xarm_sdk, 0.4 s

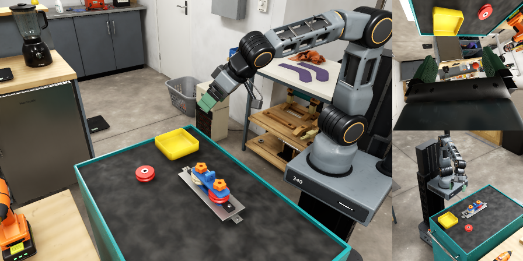R 428 -251 233, 28 -50 -82, 94 32 12, 94. Base. Camera 975 249 598, -59 -61 -54, -72 69 0
arm.set_servo_cartesian([428.0, -250.7, 232.9, 171.5, 34.0, 104.3])
arm.set_gripper_position(850)
base.move(0.0, 0.0, 0.0)

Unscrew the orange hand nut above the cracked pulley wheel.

arm.set_servo_cartesian([464.5, -224.9, 210.3, 154.1, 8.5, 59.2])
